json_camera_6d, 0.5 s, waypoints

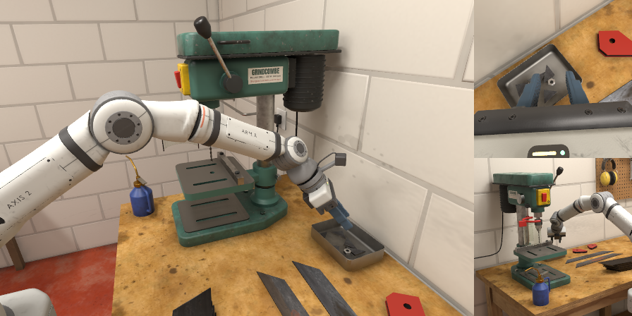R 271 153 708, 66 73 17, -19 38 -90, 38. Camera 533, -3 -93 -38
{"arm": {"position": [0.271, 0.153, 0.708], "rotation": [0.727, -0.565, -0.391, -0.189, 0.384, -0.904], "gripper": 0.038}}

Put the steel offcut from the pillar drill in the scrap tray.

{"arm": {"position": [0.240, 0.118, 0.688], "rotation": [0.731, -0.563, -0.386, -0.189, 0.376, -0.907], "gripper": 0.038}}
